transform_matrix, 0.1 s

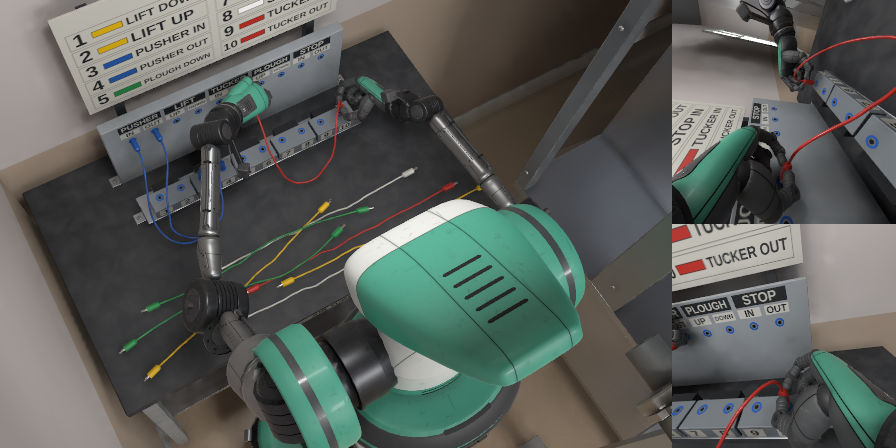R 592 -221 72, 24 71 -67, 96 -26 7, 2, tips 18 34 106, 19 58 108, 6 46 63, -10 44 55, -22 42 50. L 666 -29 147, 67 -13 -73, 0 98 -17, 2, tips 23 -34 107, 21 -57 108, 6 -45 62, -10 -43 56, -22 -42 51. Base. Camera -141 326 1492, 31 -26 -91, -51 -86 7
right matrix: 0.124 0.964 0.237 0.592 0.658 -0.258 0.707 -0.221 0.742 0.068 -0.666 0.072; gripper: 0.002; thumb: 0.018 0.034 0.106; index: 0.019 0.058 0.108; middle: 0.006 0.046 0.063; ring: -0.010 0.044 0.055; little: -0.022 0.042 0.050
left matrix: -0.742 -0.002 0.670 0.666 -0.118 0.985 -0.127 -0.029 -0.660 -0.173 -0.731 0.147; gripper: 0.002; thumb: 0.023 -0.034 0.107; index: 0.021 -0.057 0.108; middle: 0.006 -0.045 0.062; ring: -0.010 -0.043 0.056; little: -0.022 -0.042 0.051
base: 0.000 0.000 0.000

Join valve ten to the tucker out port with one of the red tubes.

right matrix: 0.126 0.964 0.234 0.592 0.659 -0.258 0.707 -0.222 0.742 0.065 -0.668 0.067; gripper: 0.000; thumb: 0.020 0.046 0.100; index: 0.020 0.048 0.102; little: -0.022 0.042 0.051
left matrix: -0.741 -0.003 0.672 0.671 -0.118 0.985 -0.126 -0.028 -0.661 -0.172 -0.730 0.148; gripper: 0.000; thumb: 0.022 -0.053 0.095; index: 0.022 -0.040 0.097; ring: -0.010 -0.044 0.056; little: -0.022 -0.042 0.050
